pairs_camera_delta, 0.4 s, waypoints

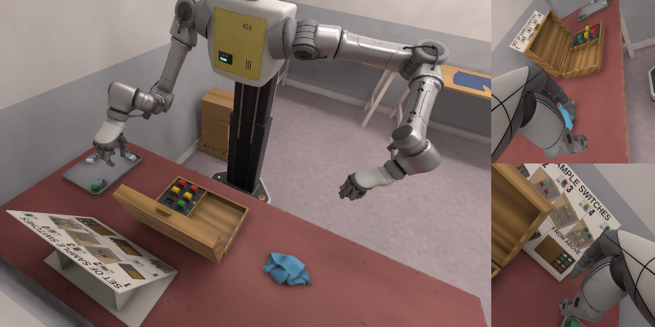R -461 -17 798, -19 66 73, -36 64 -68, 21, tips 14 25 135, 16 76 135, 7 47 80, -11 44 71. L 359 110 762, -10 69 71, 99 -1 15, 21, tips 14 -25 134, 17 -76 136, 7 -47 80, -11 -44 71. Base. Camera 847, 10 -69 -71

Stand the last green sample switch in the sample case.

R: position x=-87 y=+17 z=+40 rotation rx=-1.8 ry=+21.0 rz=+23.3 grip=+1 thumb thumb_x=+0 thumb_y=+0 thumb_z=+0 index index_x=+1 index_y=+0 index_z=+0 middle middle_x=+0 middle_y=+0 middle_z=-1 ring ring_x=+0 ring_y=+0 ring_z=-1 | L: position x=+0 y=+0 z=+0 rotation rx=-0.3 ry=+0.4 rz=+0.2 thumb thumb_x=+0 thumb_y=+0 thumb_z=+0 index index_x=+0 index_y=+0 index_z=+0 middle middle_x=+0 middle_y=+0 middle_z=+0 ring ring_x=+0 ring_y=+0 ring_z=+0 | base forward=+0 left=+0 turn_left=+0.0
